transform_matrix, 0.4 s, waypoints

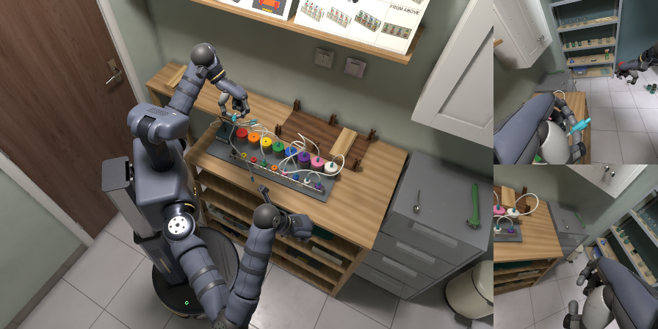R 423 -325 1228, 0 0 -100, 100 0 0, 15, tips 17 26 106, 17 68 108, 6 43 74, -10 40 66, -21 39 59. L 318 35 1416, -15 -40 -91, -94 34 0, 2, tips 19 -34 106, 18 -57 108, 7 -45 63, -11 -44 55, -22 -42 50. Base. Camera 194 -706 2204, 12 57 -81, 97 -24 -3
right matrix: -0.002 1.000 -0.003 0.423 1.000 0.002 0.002 -0.325 0.002 -0.003 -1.000 1.228; gripper: 0.015; thumb: 0.017 0.026 0.106; index: 0.017 0.068 0.108; middle: 0.006 0.043 0.074; ring: -0.010 0.040 0.066; little: -0.021 0.039 0.059
left matrix: -0.312 -0.939 -0.147 0.318 -0.850 0.345 -0.397 0.035 0.424 0.001 -0.906 1.416; gripper: 0.002; thumb: 0.019 -0.034 0.106; index: 0.018 -0.057 0.108; middle: 0.007 -0.045 0.063; ring: -0.011 -0.044 0.055; little: -0.022 -0.042 0.050
base: 0.000 0.000 0.000

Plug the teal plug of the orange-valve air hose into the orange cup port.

left matrix: -0.311 -0.939 -0.146 0.318 -0.851 0.343 -0.398 0.036 0.424 0.001 -0.906 1.416; gripper: 0.000; thumb: 0.019 -0.042 0.102; index: 0.021 -0.049 0.103
